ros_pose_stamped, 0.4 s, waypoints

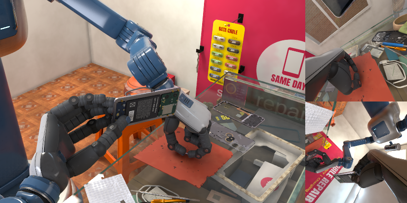R 847 -115 228, 33 91 26, -94 34 0, 0, tips 21 55 177, 29 77 178, 6 76 178, -18 75 173, -39 75 155. L 895 106 5, 5 0 -100, -97 -23 -5, 0, tips 24 -53 155, 27 -79 157, 9 -63 91, -14 -60 82, -31 -58 75. Camera 1224 -499 603, -51 68 -53, 80 60 1
right_pose: {position: {x: 0.8465, y: -0.1145, z: 0.2281}, orientation: {x: -0.351, y: 0.499, z: 0.453, w: 0.650}}
right_gripper: {position: 0.0005}
right_thumb: {thumb_x: 0.0214, thumb_y: 0.0549, thumb_z: 0.1766}
right_index: {index_x: 0.0287, index_y: 0.0770, index_z: 0.1776}
right_middle: {middle_x: 0.0058, middle_y: 0.0764, middle_z: 0.1782}
right_ring: {ring_x: -0.0177, ring_y: 0.0754, ring_z: 0.1732}
right_little: {little_x: -0.0388, little_y: 0.0746, little_z: 0.1554}
left_pose: {position: {x: 0.8945, y: 0.1055, z: 0.0052}, orientation: {x: -0.783, y: 0.621, z: -0.017, w: 0.016}}
left_gripper: {position: 0.0000}
left_thumb: {thumb_x: 0.0245, thumb_y: -0.0529, thumb_z: 0.1546}
left_index: {index_x: 0.0266, index_y: -0.0786, index_z: 0.1569}
left_middle: {middle_x: 0.0092, middle_y: -0.0633, middle_z: 0.0912}
left_ring: {ring_x: -0.0139, ring_y: -0.0601, ring_z: 0.0817}
left_little: {little_x: -0.0307, little_y: -0.0584, little_z: 0.0745}

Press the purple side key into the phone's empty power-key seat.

right_pose: {position: {x: 0.8463, y: -0.1144, z: 0.2287}, orientation: {x: -0.350, y: 0.498, z: 0.454, w: 0.651}}
right_gripper: {position: 0.0003}
right_thumb: {thumb_x: 0.0225, thumb_y: 0.0816, thumb_z: 0.1658}
right_index: {index_x: 0.0281, index_y: 0.0609, index_z: 0.1711}
right_middle: {middle_x: 0.0065, middle_y: 0.0699, middle_z: 0.1751}
right_ring: {ring_x: -0.0170, ring_y: 0.0731, ring_z: 0.1722}
right_little: {little_x: -0.0388, little_y: 0.0753, little_z: 0.1554}
left_pose: {position: {x: 0.8940, y: 0.1055, z: 0.0121}, orientation: {x: -0.783, y: 0.622, z: -0.017, w: 0.017}}
left_thumb: {thumb_x: 0.0250, thumb_y: -0.0553, thumb_z: 0.1531}
left_index: {index_x: 0.0271, index_y: -0.0753, index_z: 0.1553}
left_middle: {middle_x: 0.0092, middle_y: -0.0624, middle_z: 0.0918}
left_ring: {ring_x: -0.0141, ring_y: -0.0605, ring_z: 0.0814}
left_little: {little_x: -0.0297, little_y: -0.0576, little_z: 0.0754}
